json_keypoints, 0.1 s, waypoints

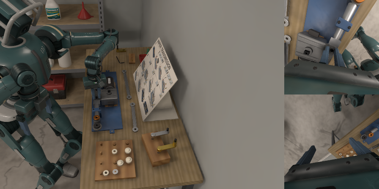R 339 -261 257, -1 0 -100, 0 100 0, 110. L 352 119 83, 0 0 -100, -76 -65 0, 17. Base. Camera 897 -712 928, -25 72 -65, 93 36 4
{"right": {"points": [339.7, -260.1, 377.3, 339.0, -325.7, 257.6, 339.1, -195.7, 257.0]}, "left": {"points": [352.0, 118.6, 203.2, 338.2, 106.3, 83.1, 366.5, 130.8, 83.2]}, "base": [0.0, 0.0, 0.000]}

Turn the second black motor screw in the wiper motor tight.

{"right": {"points": [339.0, -260.7, 377.3, 338.9, -325.6, 257.2, 339.1, -195.6, 257.3]}, "left": {"points": [350.5, 118.0, 203.4, 347.9, 99.6, 83.4, 353.4, 136.7, 83.5]}, "base": [-0.2, 0.3, 0.000]}
